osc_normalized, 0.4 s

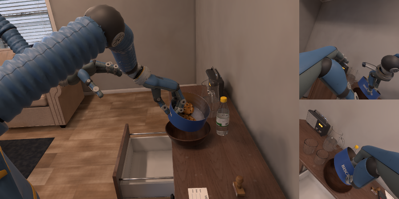R 844 -98 1002, 5 -12 -99, 85 -52 11, 0, tips 26 65 197, 36 90 199, 7 91 199, -22 100 193. L 693 167 1146, 41 -80 -44, -89 -25 -38, 154, tips 26 17 196, 37 -167 199, 7 -168 200, -22 -169 194. Camera 126 -826 1584, 57 69 -45, 74 -67 -10

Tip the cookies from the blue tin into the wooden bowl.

[0.009, 0.158, 0.073, 0.237, -0.027, 0.029, 1.00, 0.000, 0.000, 0.000, 0.000, 0.000, 0.000, 0.000, 0.000, 0.000, 0.000, 0.000, 0.000, 0.001, 0.000, 0.000, 0.000, 0.000, 0.000, -1.00, 0.000, 0.000, 0.000, 0.000, 0.000, 0.000, 0.000, 0.000, 0.000, 0.000, 0.000, 0.000]
